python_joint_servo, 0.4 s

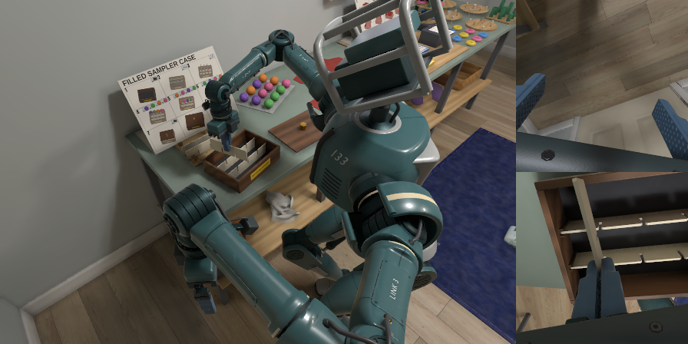R joints 116 65 -117 115 -77 80 83, 395 -278 121, -4 8 -100, -60 -80 -4, 2. L joints 125 58 -103 106 -67 101 -131, 408 274 268, 0 0 -100, 0 100 0, 110. Torso joints 264. Base. Camera 314 570 842, -2 -70 -71, -100 6 -4
right.servo_j([2.020, 1.127, -2.044, 2.014, -1.340, 1.404, 1.457])
right.gripper.move(0.002)
left.servo_j([2.178, 1.011, -1.789, 1.853, -1.175, 1.769, -2.294])
left.gripper.move(0.110)
torso.move(0.264)
base.move(0.000, 0.000, 0.000)

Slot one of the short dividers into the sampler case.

right.servo_j([2.020, 1.130, -2.039, 2.044, -1.331, 1.392, 1.592])
right.gripper.move(0.000)
